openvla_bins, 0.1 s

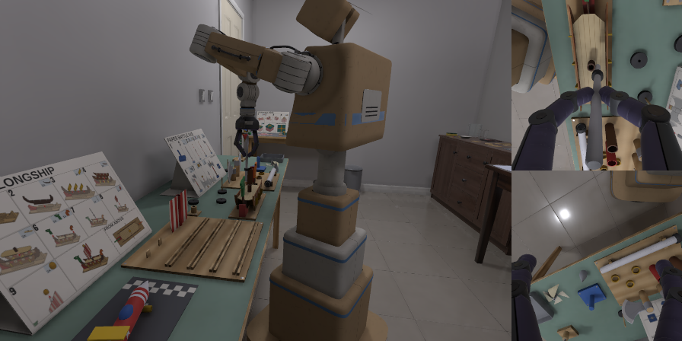R 274 -257 1458, -2 97 25, -63 18 -75, 126, tips 0 -74 146, 0 74 147. L -35 -67 1095, -2 97 25, -98 -6 16, 3, tips 0 10 145, 0 -10 146. Base. Camera 423, 2 -97 -25

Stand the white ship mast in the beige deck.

128 128 128 128 128 128 255 128 128 128 128 128 128 130 128 129 128 128 128 0 128 128 128 128 128 128 128 128 128
